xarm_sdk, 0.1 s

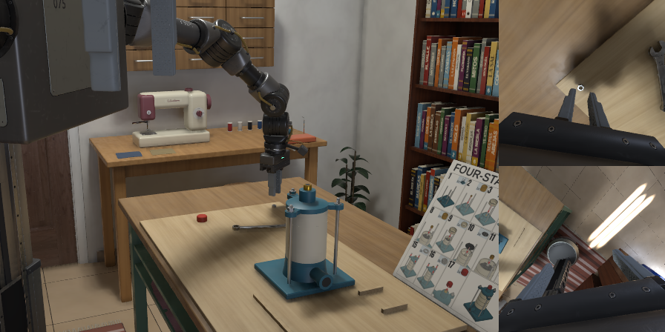R 425 -434 537, 0 0 -100, 0 -100 0, 110. L 343 722 66, 0 -1 -100, -29 -96 1, 24. Base. Camera 622 -880 579, -21 94 -26, 98 22 0
right.set_servo_cartesian([424.9, -434.1, 536.8, -180.0, 0.0, 0.0])
right.set_gripper_position(850)
left.set_servo_cartesian([343.1, 722.4, 66.4, 179.7, -0.1, -16.9])
left.set_gripper_position(182)
base.move(0.0, 0.0, 0.0)

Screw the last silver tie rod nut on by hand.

right.set_servo_cartesian([425.2, -434.5, 536.5, -180.0, -0.1, 0.0])
left.set_servo_cartesian([342.4, 725.2, 55.6, 179.8, -0.1, -16.2])
base.move(-0.1, 0.1, 0.0)
